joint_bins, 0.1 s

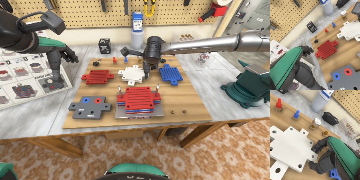R joints 108 26 -111 100 -120 69 -90, 546 -33 37, 2 0 -100, 99 -11 2, 27, tips 15 26 124, 23 68 125, 7 68 125, -10 41 57, -22 41 52. L joints 111 83 -84 140 76 -86 62, 387 249 168, 0 0 -100, -99 -12 0, 96, tips 15 20 119, 21 -114 119, 4 -115 120, -12 -115 117, -28 -112 97. Torso joints 289. Base. Head 3 44. Camera 116 4 392, 66 4 -75, 5 -100 0

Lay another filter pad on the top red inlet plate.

130 129 130 129 131 130 126 34 128 128 128 128 128 128 128 128 128 128 128 128 128 128 128 128 128 128 128 128 128 128 255 128 128 128 128 128 128 128 128 128 128 128 128 128 128 128 128 128 128 128 128 128
